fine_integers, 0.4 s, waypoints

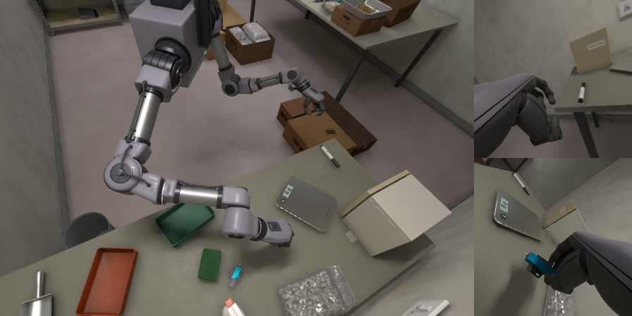R 519 -554 116, 34 -17 -92, 81 55 20, 13, tips 15 32 124, 22 60 124, 5 58 125, -12 43 55, -28 40 50. L 623 102 86, 27 -41 -87, -87 27 -40, 11, tips 16 -28 109, 22 -65 110, 5 -43 75, -11 -40 66, -27 -38 60. Base. Camera 380 -795 871, -7 57 -82, 97 22 7
51909,-55403,11554,13296,24034,238,1264,1470,3153,12382,2166,6037,12415,500,5797,12535,-1179,4291,5517,-2779,4034,5047,62251,10196,8643,17104,-24974,7976,1118,1552,-2780,10875,2247,-6451,10981,500,-4344,7466,-1132,-4017,6561,-2702,-3753,5989,0,0,0

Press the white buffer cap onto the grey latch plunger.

51908,-55430,11541,13320,24179,236,0,1668,5726,11390,2063,4999,12088,500,4178,11713,-1164,4255,5608,-2748,3997,5090,62253,10197,8647,17093,-24982,8033,1042,1560,-2783,10882,2194,-6443,10985,500,-4366,7407,-1125,-4018,6596,-2671,-3760,5974,175,924,-624
